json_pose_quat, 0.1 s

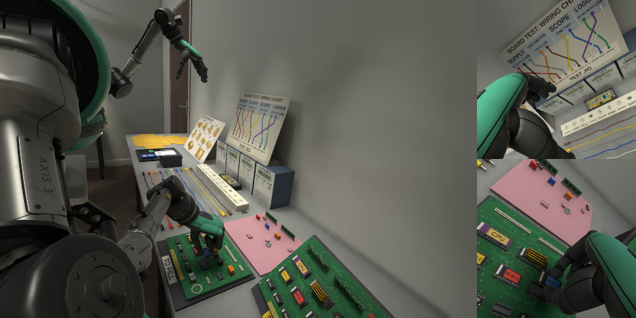R 312 -184 53, 0 -2 -100, 99 -14 0, 4, tips 15 33 124, 16 59 125, 6 43 73, -10 40 64, -21 39 58. L 450 264 499, 0 0 -100, -100 0 0, 96, tips 15 12 123, 21 -106 124, 4 -106 125, -13 -107 122, -28 -104 102. Base. Camera 79 -610 478, 56 77 -31, 82 -57 9
{"right": {"position": [0.312, -0.184, 0.053], "rotation": [0.007, 0.754, 0.656, -0.008], "gripper": 0.004, "thumb": [0.015, 0.033, 0.124], "index": [0.016, 0.059, 0.125], "middle": [0.006, 0.043, 0.073], "ring": [-0.010, 0.040, 0.064], "little": [-0.021, 0.039, 0.058]}, "left": {"position": [0.450, 0.264, 0.499], "rotation": [0.002, 0.707, -0.707, -0.001], "gripper": 0.096, "thumb": [0.015, 0.012, 0.123], "index": [0.021, -0.106, 0.124], "middle": [0.004, -0.106, 0.125], "ring": [-0.013, -0.107, 0.122], "little": [-0.028, -0.104, 0.102]}, "base": [0.000, 0.000, 0.000]}

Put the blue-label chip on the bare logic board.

{"right": {"position": [0.304, -0.185, 0.037], "rotation": [0.006, 0.754, 0.656, -0.010], "gripper": 0.001, "thumb": [0.016, 0.034, 0.124], "index": [0.015, 0.057, 0.125]}, "left": {"position": [0.450, 0.264, 0.498]}}
